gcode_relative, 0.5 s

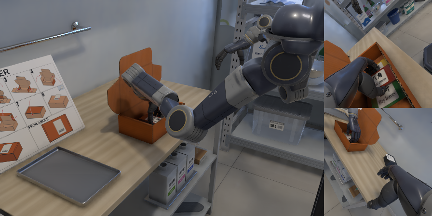R 393 -376 920, 9 5 -100, 90 43 10, 85, tips 15 -3 124, 21 96 125, 4 97 125, -13 97 122, -27 96 107. L 540 12 794, 0 0 -100, 4 100 0, 50, tips 15 -14 125, 21 -78 126, 4 -79 126, -13 -79 122, -27 -74 109. Base. Camera -22 970 1372, 44 -79 -43, -87 -50 2

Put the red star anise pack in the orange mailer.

T1 G91 G1 X0.0 Y0.0 Z0.0 A0.0 B0.0 C0.0 S84.5
T2 G91 G1 X0.0 Y0.0 Z0.0 A0.0 B0.0 C0.0 S61.4
T2 M100 (thumb) -0.2 18.4 1.3
T2 M100 (index) 0.3 -12.3 0.6
T2 M100 (middle) -0.1 -9.5 0.7
T2 M100 (ring) -0.1 -8.2 0.4
T2 M100 (little) 0.1 -12.9 0.0
